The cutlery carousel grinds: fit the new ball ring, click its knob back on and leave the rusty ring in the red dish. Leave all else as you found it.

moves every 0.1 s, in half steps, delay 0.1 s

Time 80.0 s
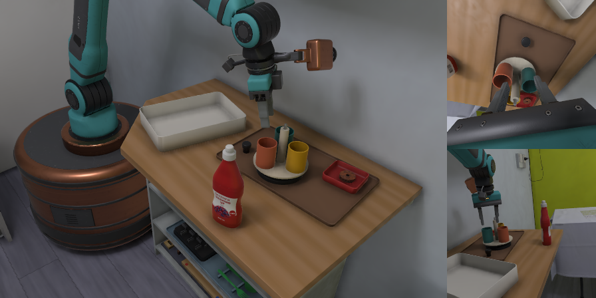C535 R530622457517598495526500597052

R442592552507500527500
R462578532506500520500
R478562518505500514500
R489536508
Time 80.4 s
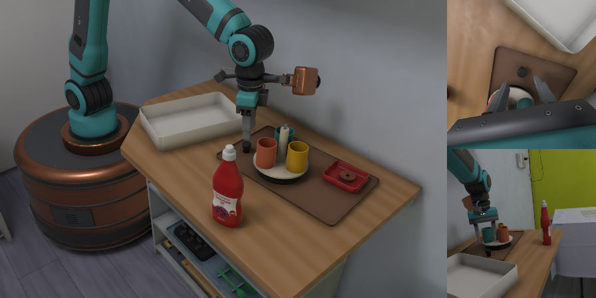C535 R521637465503600499526500597052

R497516505501500504500
R499502502
hold
hold
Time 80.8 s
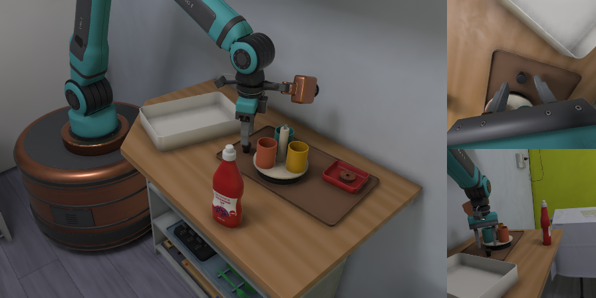C535 R520640465500600500526500597052

R500512500500500500495
R500528500500500500485
R500542500
R498542501
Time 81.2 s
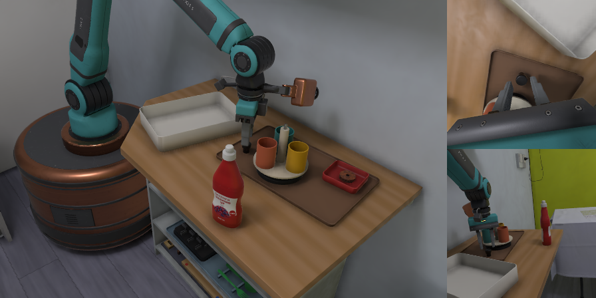C535 R520643465500600500526500597037

R498534501
R498526501
R498516501
hold
